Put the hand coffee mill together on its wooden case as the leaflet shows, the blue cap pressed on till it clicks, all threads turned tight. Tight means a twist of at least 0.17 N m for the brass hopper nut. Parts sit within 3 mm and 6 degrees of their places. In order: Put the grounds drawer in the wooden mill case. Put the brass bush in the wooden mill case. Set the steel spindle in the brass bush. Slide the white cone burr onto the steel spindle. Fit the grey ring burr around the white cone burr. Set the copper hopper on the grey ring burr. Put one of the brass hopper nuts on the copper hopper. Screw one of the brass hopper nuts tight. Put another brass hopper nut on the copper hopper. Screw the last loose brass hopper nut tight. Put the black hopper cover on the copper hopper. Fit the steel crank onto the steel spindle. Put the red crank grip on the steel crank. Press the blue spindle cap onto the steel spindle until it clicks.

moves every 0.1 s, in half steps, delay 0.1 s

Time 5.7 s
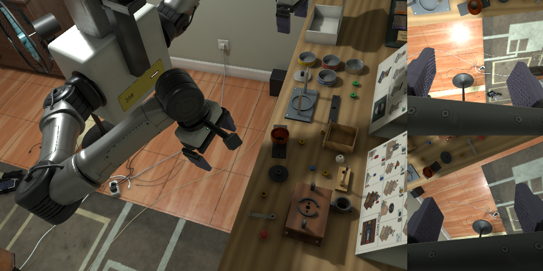C551 R485660359526596503441519422094e401648336 L549671473501599487436491424094e523628556

B500500419
B500500420
B500500423
B500500429
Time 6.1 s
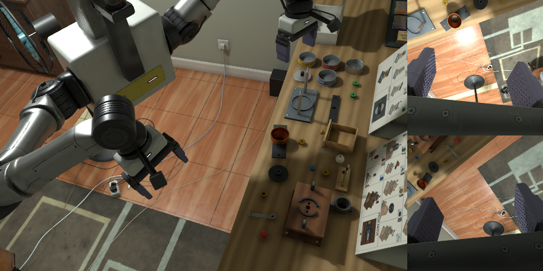C551 R456660345526596497424519437094e370648341 L545671441498599488420491441094e539628528

B500500436
B500500444
B500500455
B500500466
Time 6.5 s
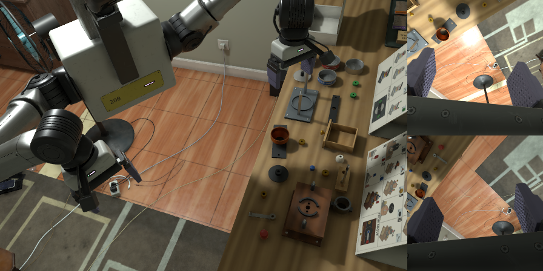C551 R434660339525596492415519451094e348648350 L538671419496599488411491455094e546628506

B500500478
hold
hold
hold
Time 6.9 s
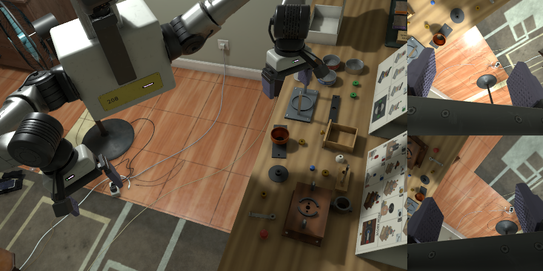C551 R429660338525596492413519454094e343648352 L536671414496599488410491458094e547628501

B500500499
L498502498498502502500
L498506498495504507500e503506507
L497508495490508512500
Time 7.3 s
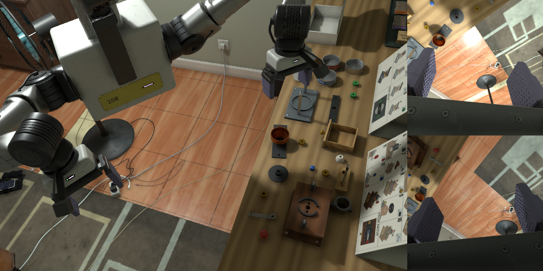C551 R429660338525596491413518454094e343648352 L535671414493599487409488460094e548629501

L495510493483512515500e507518519
L493512491476514520500e508522526
L494512489472516523500e509526530
L495512485465518524500e513536533
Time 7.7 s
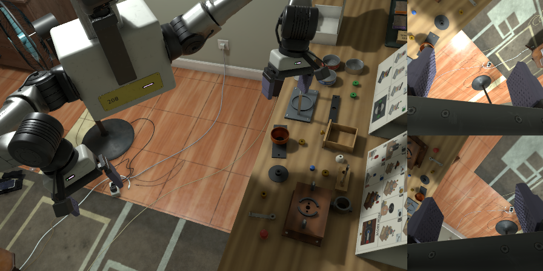C551 R429660338525596491413519454094e343648352 L534673412478594473409471472094e549634506

L495510481457516525500e514544537
L498506479451514526500e515554541
L502502476445510525500e513556541
L509500471439506524500e514564539
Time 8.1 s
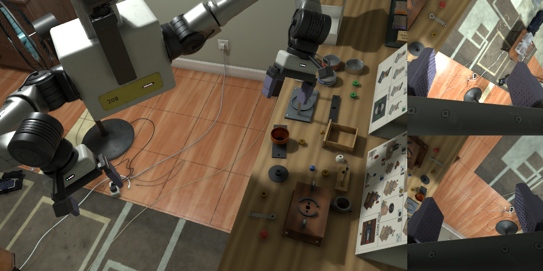C551 R429660338525596491413519454094e343648352 L534675407459574447414449495094e552644513

L515496470433500521500e512570537
L526496470432492517500e512580539
L537496472435482513500e509580532
L550504472437472511500e507588528
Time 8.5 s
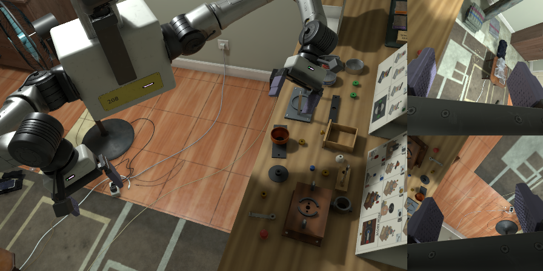C551 R429660338525596491413519454094e343648352 L539674401455536418420442518094e555659520

L559514476444462507500e505592519
L565530479453456504500e504592515
Re500500500 L566544481463450502500e499594508
L566564485478446500500
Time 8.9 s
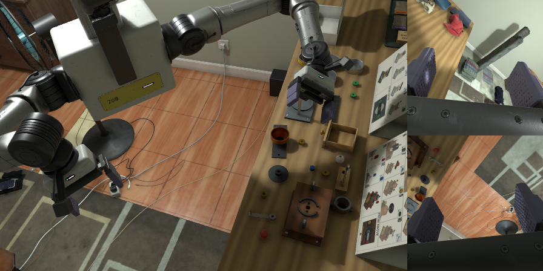C551 R429660338525596491413518454094e343648352 L552680397482504402417445513094e555678524

L555580487490446498500e495594495
L544600489504448499500e492594488
L530614489516452499500e490592478
L514622490527460497500e488584476
